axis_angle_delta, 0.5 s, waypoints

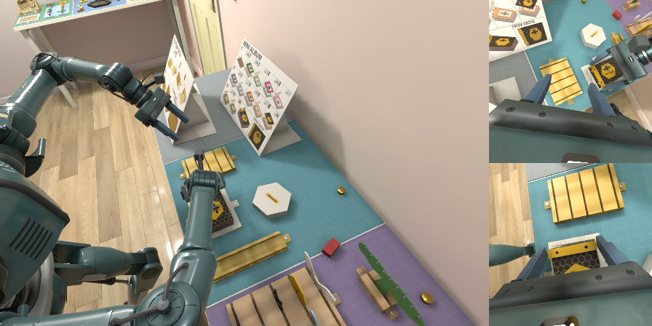R 464 66 62, 1 57 -82, 100 0 1, 94. L 465 212 198, 52 -38 -77, -59 -81 0, 70. Base. Camera 434 -433 711, 22 62 -75, 91 -40 -7

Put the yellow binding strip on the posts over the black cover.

right position: 0.1 0.4 -1.2; rotation: 0.45 0.87 -0.18 0.6; gripper: 9.2
left position: 0.0 0.0 0.0
base: 0.0 0.0 0.0
